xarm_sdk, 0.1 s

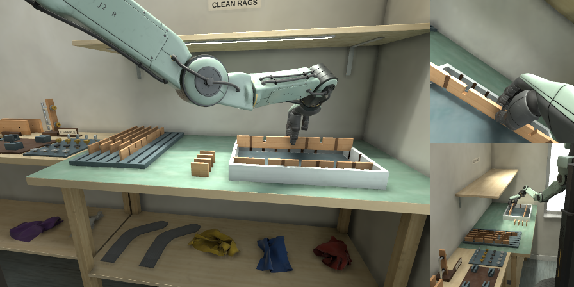R 804 166 79, 3 16 -99, 53 83 15, 3, tips 19 45 148, 30 67 150, 9 67 149, -13 45 71. Base. Camera 255 -464 295, 35 89 -28, 93 -37 -2
arm.set_servo_cartesian([804.4, 166.0, 78.7, 171.2, -3.3, 148.0])
arm.set_gripper_position(19)
arm.move_thumb(19.1, 45.3, 148.4)
arm.move_index(30.1, 66.6, 150.3)
arm.move_middle(8.6, 67.3, 149.5)
arm.move_ring(-13.1, 45.3, 71.1)
base.move(0.0, 0.0, 0.0)

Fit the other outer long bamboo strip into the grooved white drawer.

arm.set_servo_cartesian([804.4, 166.1, 70.1, 170.7, -3.5, 148.0])
arm.set_gripper_position(4)
arm.move_thumb(21.4, 62.9, 141.7)
arm.move_index(28.4, 57.3, 147.0)
arm.move_middle(7.8, 59.9, 146.1)
arm.move_ring(-13.2, 45.2, 71.1)
